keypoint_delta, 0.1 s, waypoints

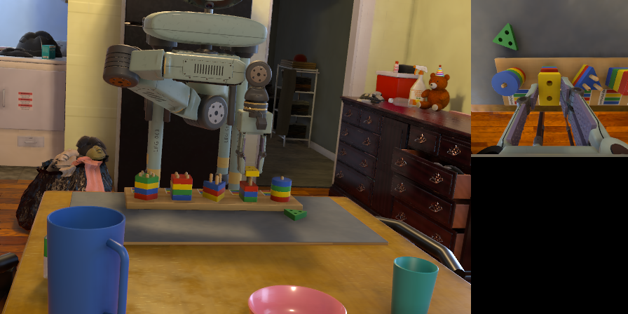R 68 332 1521, 0 100 0, -98 0 -21, 37. Base. Camera 451, 2 20 98, 100 -8 0

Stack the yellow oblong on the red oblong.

R500513500492499498510499501 B501500500
